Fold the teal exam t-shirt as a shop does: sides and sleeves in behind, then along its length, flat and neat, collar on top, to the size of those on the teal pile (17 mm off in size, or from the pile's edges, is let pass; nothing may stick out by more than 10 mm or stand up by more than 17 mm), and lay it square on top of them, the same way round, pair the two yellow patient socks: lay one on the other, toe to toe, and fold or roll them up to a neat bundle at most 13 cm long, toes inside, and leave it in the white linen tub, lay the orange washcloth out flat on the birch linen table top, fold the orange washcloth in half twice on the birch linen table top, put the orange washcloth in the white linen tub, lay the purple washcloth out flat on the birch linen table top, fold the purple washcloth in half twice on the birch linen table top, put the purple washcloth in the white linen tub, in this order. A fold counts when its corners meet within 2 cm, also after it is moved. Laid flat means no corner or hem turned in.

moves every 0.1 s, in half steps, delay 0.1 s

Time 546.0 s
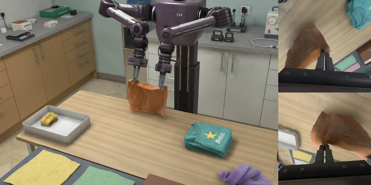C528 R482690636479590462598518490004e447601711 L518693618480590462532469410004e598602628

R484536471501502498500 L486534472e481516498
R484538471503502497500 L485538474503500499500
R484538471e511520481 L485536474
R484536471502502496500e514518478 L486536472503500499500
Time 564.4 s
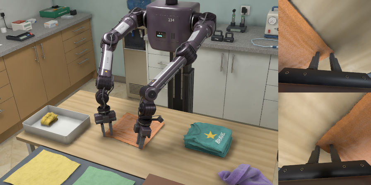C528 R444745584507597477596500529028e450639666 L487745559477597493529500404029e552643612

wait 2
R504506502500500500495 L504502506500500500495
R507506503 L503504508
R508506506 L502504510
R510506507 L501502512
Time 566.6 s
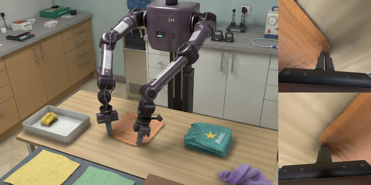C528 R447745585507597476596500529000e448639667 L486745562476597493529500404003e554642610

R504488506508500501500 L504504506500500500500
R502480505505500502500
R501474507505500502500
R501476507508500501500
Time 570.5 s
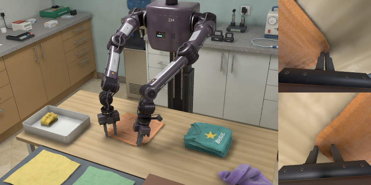C528 R448745586504599489595500532037e460641661 L486745562477597492529500404004e554642611

R504504506499498502495
R506504507
R508504506500500500500
R510504507
R509504508
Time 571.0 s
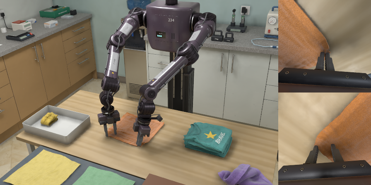C528 R448745586503599488595501533037e459641661 L486745562477597493529500404004e554642611

R508504508500500500495
R509504508
R509504508500500500495
R509504508
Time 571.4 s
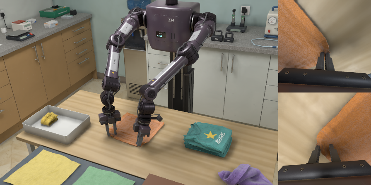C528 R449745586503599488595501533027e459640661 L486745562477597493529500404004e554642610

R508504508501500498495
R508504508
R506506507500500500495
hold
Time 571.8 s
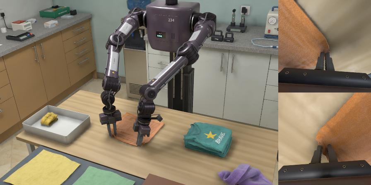C528 R450745587504599489595500533017e458640661 L486745562477597493529500404004e554642610

R504506506500500500496
hold
R503504508500500500497
hold
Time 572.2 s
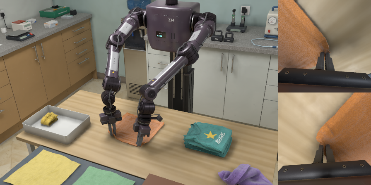C528 R451745587504599489595500532008e458640661 L486745562477597493529500404004e554642611

hold
R503496508498500504500 L505496509495500498500
R503486508495500507497 L505484509491498496500
R502478510493502510500 L507474509487498494500
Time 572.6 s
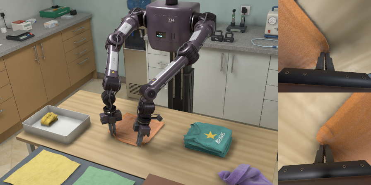C528 R451745587503599488595501532004e456639662 L486745562477597491529498404004e555641610

R504472511491502511500 L506468511485498494500
R508470512491502511504 L508466512485498494500
R508468512491502511500 L510466513484498493500
R507470514490502513500 L509470515485498495500
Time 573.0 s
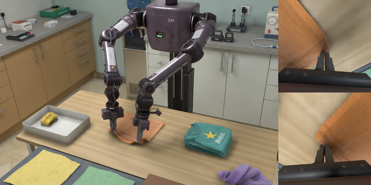C528 R452740588495598482595511531004e447633666 L487739564482596481530487406004e560636606

R507472514488502512500 L511470516486498498500
R510470517489502510500 L514468519487500501500
R514470523488500508500 L516470524488500503500
R515472526487500505500 L517470527487500505500
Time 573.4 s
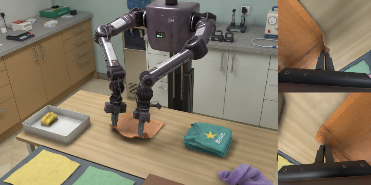C528 R453733591486596474594521528004e441628670 L489732567484594470531476408003e565630603

R516474529487500505500 L519472532488500508500
R516476529488500508500 L521474533488500508500e530482491
R517480531487500510500 L521478533488500508500e525482493
R518484534486500507500 L522482536489500506500
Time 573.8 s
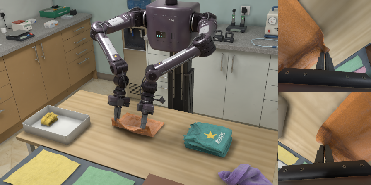C528 R457727597482592465592528526004e435625676 L493726573479590461532469411003e573626600

R520486535486500507500 L523484538487498505500
R519488537486500507500 L524488541486498507500
R521490537486500507500e492496509 L524492541486500507500
R521494537486500507500 L524496539489500506500
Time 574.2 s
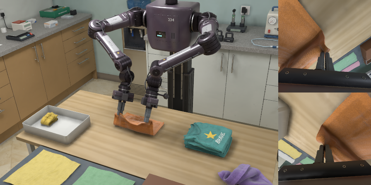C528 R461724604477586455591536522004e431623681 L497723582475584452534462414003e578624599

R522498536485500509500 L524498539489500506500e507504499
R521504537487502510500 L524502539486500507500e501506503
R521506537486502507500 L524506541486500507500e499512502
R520508535486500507500 L522510540486500507500e496516498
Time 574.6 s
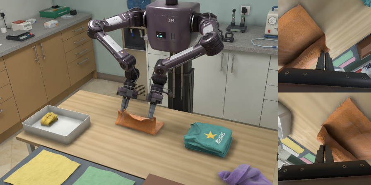C528 R465724612471580447588544518004e430624682 L503722590470578445536456418003e581625599

R519508532485500509500 L521510537486500507500e494520504
R519514532485500509500 L520514535487500505500e490522502
R518518530486500507500 L521520533489500506500e487520505
R515520526486500507500 L518524530488500508500e482518505
